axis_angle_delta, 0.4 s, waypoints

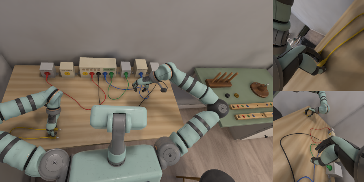R 487 -163 962, 0 0 -100, 24 97 0, 26, tips 13 20 104, 18 59 105, 4 59 105. L 355 288 812, -1 0 -100, 100 -10 -1, 26, tips 13 -20 104, 18 -59 105, 3 -58 105. Base. Camera 34 60 1653, 53 -24 -81, -15 -97 19

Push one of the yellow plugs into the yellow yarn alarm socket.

right position: 0.0 0.0 0.0; gripper: 2.7; thumb: 0.0 -0.1 0.0; index: 0.0 0.0 0.0
left position: 0.1 -0.1 0.0; rotation: -0.08 -0.98 -0.16 0.1; gripper: 1.2; thumb: 0.0 -0.6 0.0; index: 0.0 0.8 0.0; middle: 0.0 0.9 0.0
base: 0.0 0.0 0.0
